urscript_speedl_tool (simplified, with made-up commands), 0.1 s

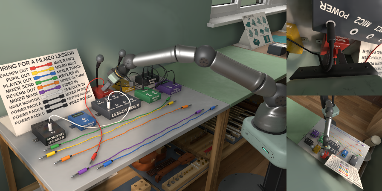R -183 630 1394, -61 76 24, -37 0 -93, 24. Base. Camera 687, 1 43 90, 100 -3 0

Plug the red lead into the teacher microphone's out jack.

speedl(in_tool([-0.007, 0.001, -0.072, 0.00, 0.00, 0.00]), a=5)
rq_move(200)
set_base([0.000, 0.000, 0.00])
